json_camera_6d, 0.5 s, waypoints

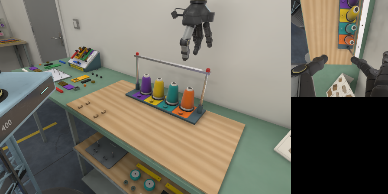R 189 -185 688, 0 86 51, 62 -40 67, 70, tips 0 -48 174, 30 125 157, 0 46 176, -30 124 157. Base. Camera 526, 2 -87 -49
{"arm": {"position": [0.189, -0.185, 0.688], "rotation": [-0.785, -0.317, 0.532, 0.620, -0.402, 0.674], "gripper": 0.070, "thumb": [0.000, -0.048, 0.174], "index": [0.030, 0.125, 0.157], "middle": [0.000, 0.046, 0.176], "ring": [-0.030, 0.124, 0.157]}, "base": [0.000, 0.000, 0.000]}

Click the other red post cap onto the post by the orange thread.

{"done": true}
